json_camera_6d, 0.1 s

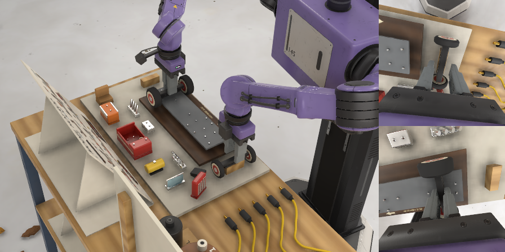R -58 -115 1717, 0 75 66, -54 -56 63, 13. L 120 71 1515, 0 74 67, 54 56 -62, 34. Base. Camera 1914, 0 -75 -67
{"right": {"position": [-0.058, -0.115, 1.717], "rotation": [-0.839, 0.360, -0.408, -0.544, -0.558, 0.626], "gripper": 0.013}, "left": {"position": [0.120, 0.071, 1.515], "rotation": [0.840, -0.361, 0.406, 0.543, 0.563, -0.623], "gripper": 0.034}, "base": [0.000, 0.000, 0.000]}

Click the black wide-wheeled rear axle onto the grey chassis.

{"right": {"position": [-0.058, -0.105, 1.726], "rotation": [-0.839, 0.359, -0.409, -0.544, -0.558, 0.627], "gripper": 0.000}, "left": {"position": [0.120, 0.083, 1.525], "rotation": [0.840, -0.360, 0.407, 0.543, 0.563, -0.623], "gripper": 0.034}, "base": [0.000, 0.000, 0.000]}
